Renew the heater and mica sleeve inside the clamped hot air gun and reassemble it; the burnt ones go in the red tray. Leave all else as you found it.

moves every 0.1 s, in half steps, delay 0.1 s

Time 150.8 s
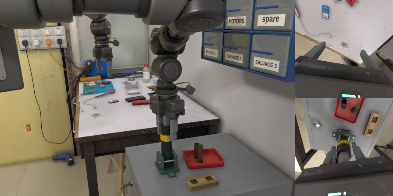C517 R514586431500600500561500421049e525489378 L448557545500600500555500417110e391466551

R498498499500434500500
R500500500500400500500
R500500500500388500500
R500500500500384500500e500474511
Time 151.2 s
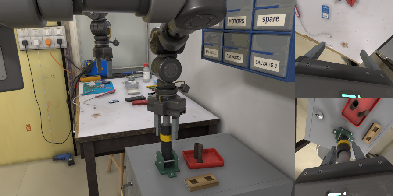C517 R514586431500600500595500468049e525487379 L448557545500600500555500417110e391466551

R500498500500384500500
R500498500500386500500
R500500500500384500500
R500500500500384500500e495476513
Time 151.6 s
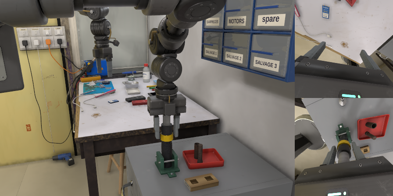C517 R514586431500600500593500537049e524483381 L448557545500600500555500417110e391467551

R501500498500384500500
R500498500500384500500
R498498499500386500500e499494504
R498500499502386501500
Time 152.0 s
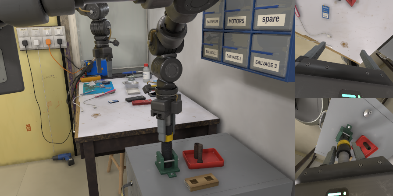C517 R514586431500600500536500593049e523479383 L448557545500600500555500417110e391467551

R501502498502386501500e501502498
R500500500500386500500
R500500500500386500500e499502504
R500500500500386500500e500504500
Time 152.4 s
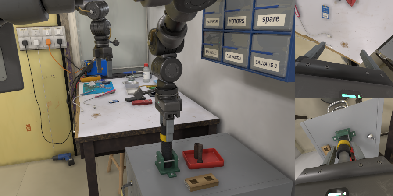C517 R514586431500600500450500586049e523478384 L448557545500600500555500417110e391467551

R500500500500384500500
R500500500500384500500e501502498
R500500500502386501500
R501500498502386501500e503504493
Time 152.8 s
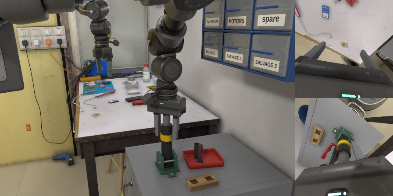C517 R514586431500600499406500533049e523479383 L448557545500600500555500417110e391467551

R500498500500384500500
R500500500500386500500e499502502
R500500500500384500500e501506498
R500500500500386500500
